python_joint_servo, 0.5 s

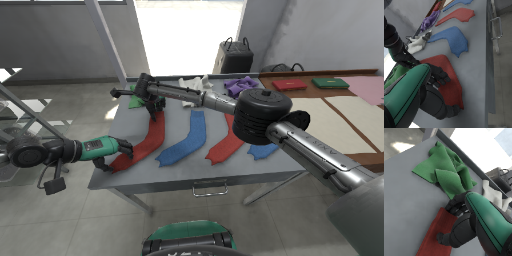R joints 84 -5 -89 54 47 -68 66, 609 119 820, -8 -1 -100, 100 2 -8, 56, tips 15 12 124, 21 82 125, 4 82 125, -12 83 122, -28 85 110. L joints 63 91 -81 131 88 -31 -23, 376 219 822, 4 -6 -100, -57 82 -7, 56, tips 15 -11 125, 21 -82 126, 4 -82 125, -12 -83 122, -27 -85 109. Torso joints 222. Base. Head -5 42. Camera 147 -7 1267, 63 -6 -77, -9 -100 1
right.servo_j([1.467, -0.095, -1.553, 0.942, 0.817, -1.191, 1.155])
right.gripper.move(0.056)
right.move_thumb(0.015, 0.012, 0.124)
right.move_index(0.021, 0.082, 0.125)
right.move_middle(0.004, 0.082, 0.125)
right.move_ring(-0.012, 0.083, 0.122)
right.move_little(-0.028, 0.085, 0.110)
left.servo_j([1.105, 1.580, -1.406, 2.279, 1.544, -0.537, -0.394])
left.gripper.move(0.056)
left.move_thumb(0.015, -0.011, 0.125)
left.move_index(0.021, -0.082, 0.126)
left.move_middle(0.004, -0.082, 0.125)
left.move_ring(-0.012, -0.083, 0.122)
left.move_little(-0.027, -0.085, 0.109)
torso.move(0.222)
base.move(0.000, 0.000, 0.000)
head.move(-0.087, 0.734)

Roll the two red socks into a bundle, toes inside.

right.servo_j([1.458, -0.101, -1.556, 0.929, 0.811, -1.181, 1.155])
right.move_little(-0.028, 0.086, 0.110)
left.servo_j([1.095, 1.570, -1.412, 2.269, 1.533, -0.526, -0.393])
left.move_index(0.021, -0.082, 0.125)
head.move(-0.088, 0.736)
